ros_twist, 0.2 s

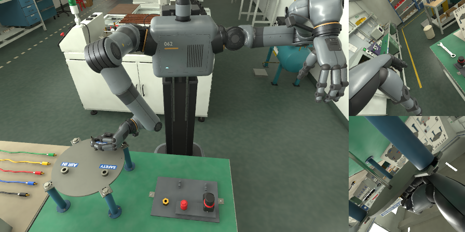R 427 -373 198, 9 -99 8, 100 8 -1, 4, tips 17 36 123, 24 56 125, 6 56 124, -14 43 56. L 498 340 471, 0 0 -100, -100 0 0, 96, tips 17 13 122, 29 -106 123, 6 -107 125, -18 -107 121. Base. Camera 989 -85 802, -76 3 -65, 5 100 -1

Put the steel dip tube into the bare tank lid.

right_twist: {linear: {x: 0.004, y: 0.000, z: -0.018}, angular: {x: 0.00, y: 0.00, z: 0.00}}
right_gripper: {position: 0.000}
right_thumb: {thumb_x: 0.000, thumb_y: 0.000, thumb_z: 0.000}
right_index: {index_x: 0.000, index_y: 0.000, index_z: 0.000}
right_middle: {middle_x: 0.000, middle_y: 0.000, middle_z: 0.000}
right_ring: {ring_x: 0.000, ring_y: 0.000, ring_z: 0.000}
left_twist: {linear: {x: 0.000, y: 0.000, z: 0.000}, angular: {x: 0.00, y: 0.00, z: 0.00}}
left_gripper: {position: 0.096}
left_thumb: {thumb_x: 0.000, thumb_y: 0.000, thumb_z: 0.000}
left_index: {index_x: 0.000, index_y: 0.000, index_z: 0.000}
left_middle: {middle_x: 0.000, middle_y: 0.000, middle_z: 0.000}
left_ring: {ring_x: 0.000, ring_y: 0.000, ring_z: 0.000}
cmd_vel: {linear: {x: 0.000, y: 0.000}, angular: {z: 0.00}}
